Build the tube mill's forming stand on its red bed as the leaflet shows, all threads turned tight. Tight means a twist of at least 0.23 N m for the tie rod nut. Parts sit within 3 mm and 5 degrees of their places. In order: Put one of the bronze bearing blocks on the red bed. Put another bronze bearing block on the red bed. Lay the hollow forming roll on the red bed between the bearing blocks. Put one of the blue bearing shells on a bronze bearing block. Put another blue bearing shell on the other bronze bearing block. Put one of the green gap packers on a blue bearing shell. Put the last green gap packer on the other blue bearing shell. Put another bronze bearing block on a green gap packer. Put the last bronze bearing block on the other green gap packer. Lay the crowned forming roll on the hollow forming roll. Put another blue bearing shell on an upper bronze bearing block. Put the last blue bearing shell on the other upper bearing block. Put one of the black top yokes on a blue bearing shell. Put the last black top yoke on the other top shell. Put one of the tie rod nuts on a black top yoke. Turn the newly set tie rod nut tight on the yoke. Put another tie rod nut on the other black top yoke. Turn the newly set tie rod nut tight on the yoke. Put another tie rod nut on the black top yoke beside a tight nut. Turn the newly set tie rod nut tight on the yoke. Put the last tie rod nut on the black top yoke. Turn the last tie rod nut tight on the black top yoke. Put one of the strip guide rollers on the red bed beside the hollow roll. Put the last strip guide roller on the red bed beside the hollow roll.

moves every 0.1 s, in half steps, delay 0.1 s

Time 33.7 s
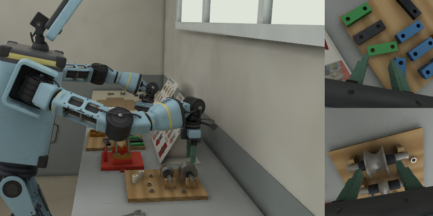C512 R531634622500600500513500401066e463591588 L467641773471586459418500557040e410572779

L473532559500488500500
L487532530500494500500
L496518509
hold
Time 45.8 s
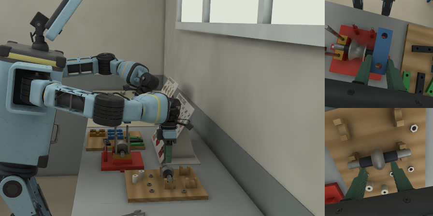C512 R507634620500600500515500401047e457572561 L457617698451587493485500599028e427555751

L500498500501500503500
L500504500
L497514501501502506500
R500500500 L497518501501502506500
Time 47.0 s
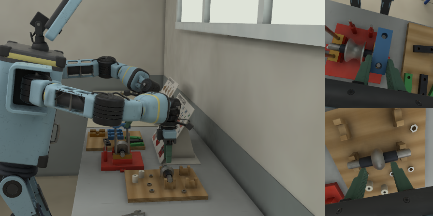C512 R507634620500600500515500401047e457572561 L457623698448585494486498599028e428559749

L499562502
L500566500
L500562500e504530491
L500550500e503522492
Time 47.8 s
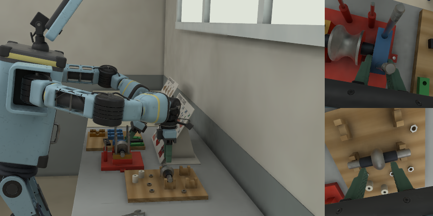C512 R507634620500600500515500401047e457572561 L457644698448585494486499599028e429571746

hold
L499504502500500500510
L499504502500500500508
hold
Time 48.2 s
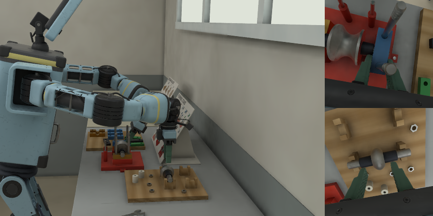C512 R507635620500600500515500401047e457572561 L457644698449585494486499599030e429571746

L500500500
L503496499
L513478502
L526458508
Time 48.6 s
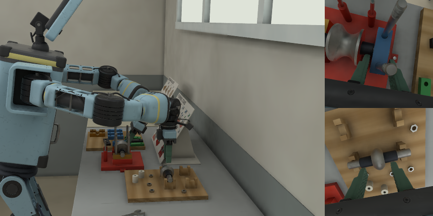C512 R507634620500600500515500401047e457572561 L457645698448585494486499599036e429571746

L534442528
L535442552500500500504
L521468581
L502500602
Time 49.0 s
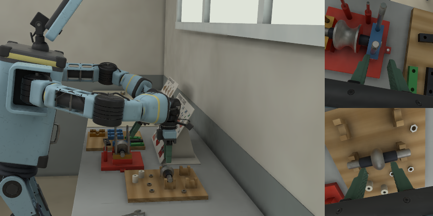C512 R507634620500600500515500401047e457572561 L464633704448585494486499599037e429566747

L493516613500500500500e473496566
L489520610499500497500
L481520608
L474522605
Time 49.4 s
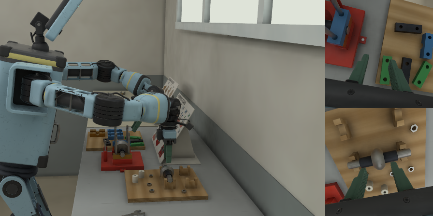C512 R507634620500600500515500401047e457572561 L463635728449586493486500599040e424565761

L463522600501498498500
L448520593e448494571
L433518583e441490571
L427520570e437494566
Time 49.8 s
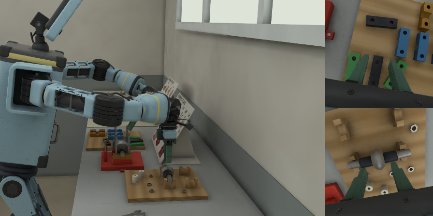C512 R507634620500600500515500401047e457572561 L454640749450586492485500599040e413566776

L446532546e457506543
L472538524e481514518
L490526508
L499506502
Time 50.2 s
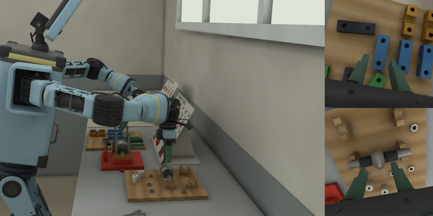C512 R507635620500600500515500401047e457572561 L443647760450586492485500599040e404567786

hold
hold
L499518502
L498536503
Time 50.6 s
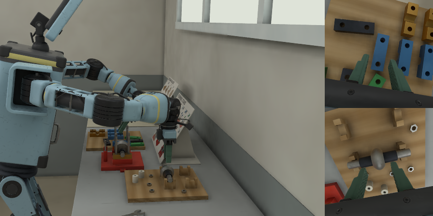C512 R507634620500600500515500401047e457572561 L442647760450586492485500599040e404567786

L498540503
L499534502499500497500
L500520500
L498508499
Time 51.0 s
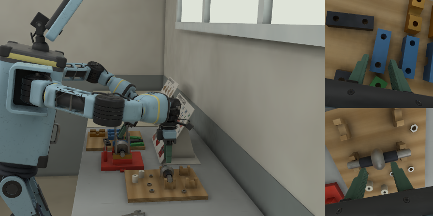C512 R507634620500600500515500401047e457572561 L442655761451587492485500599040e405571785

hold
L500500500500500500476
hold
hold
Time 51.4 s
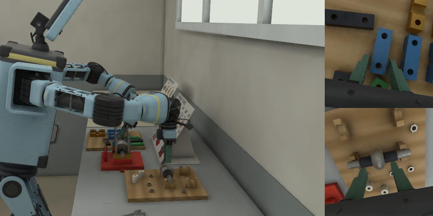C512 R507634620500600500515500401047e457572561 L442656761451587492485500599032e404572785

hold
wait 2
L500470500
L501438498
L504408491
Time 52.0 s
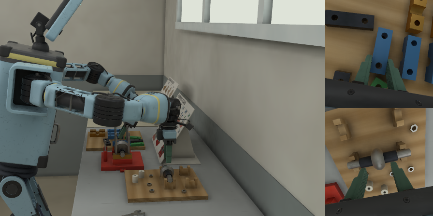C512 R507635620500600500515500401047e457572561 L442654761451587492485500599028e404571786

L504390476e495442504
L510392452e508442491
L514408428e523456477
L520436405e537472462
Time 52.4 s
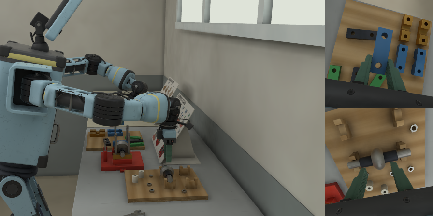C512 R507634620500600500515500401047e457572561 L443632755452587492485500599028e403559787

L524452391e548480450
L522470383e553488442
L524474381e553492434
L524476381e553494427
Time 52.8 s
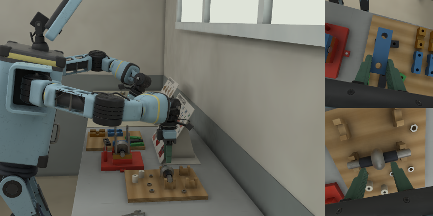C512 R507635620500600500515500401047e457572561 L448621733451587493485500599028e412554777

L524476384e549494422
L524478381e548498417
L524478381e542498411
L524478381499502502500e538498403
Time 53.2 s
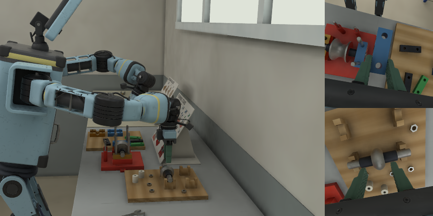C512 R507634620500600500515500401047e457572561 L453616707451587493485499599028e423553759

L522476383e531498398
L521480385e526504395
L522480390e517506394
L516500417e509512415
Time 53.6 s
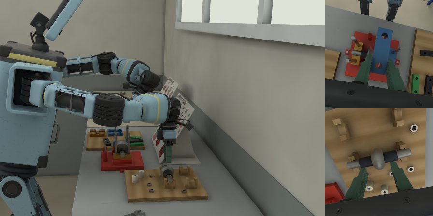C512 R507634620500600500515500401047e457572561 L459611681450586493486499599028e431553737

L509518446e503518442
L505532474e501522469
L504534491
L501522498
